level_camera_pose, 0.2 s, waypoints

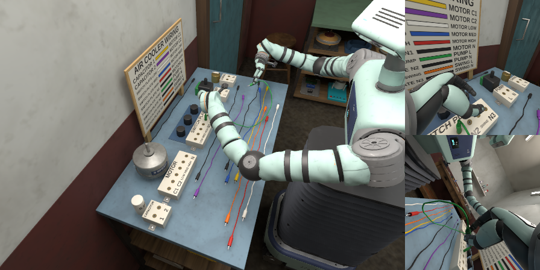R 231 684 961, -41 77 -49, -11 -58 -81, 0, tips 13 33 103, 14 52 105, 6 37 53. L 25 682 848, 44 69 57, 80 0 -60, 12, tips 13 -22 104, 13 -57 105, 5 -37 63. Base. Camera 1581, -1 74 68, 100 2 0
R558671490459577451489442419000t500500500i500500500m500500500 L506670462544569557580500440012t500500500i500500500m500500500 B500500500

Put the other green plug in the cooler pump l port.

R557668491460576449475437426000t501509496i502488496 L506670462544570557580500440012t500501500
